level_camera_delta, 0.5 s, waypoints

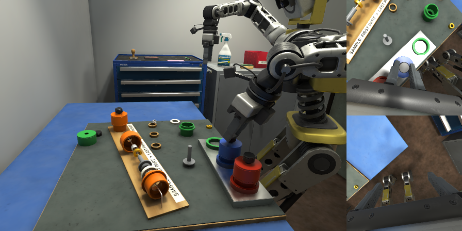R 169 125 1098, 0 100 0, 31 0 95, 110. L 155 236 505, -29 90 32, 74 0 67, 24. Base. Camera 1170, 1 35 94, 100 -3 0

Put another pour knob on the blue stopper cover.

R500500500 L500500500500500500511 B500500500
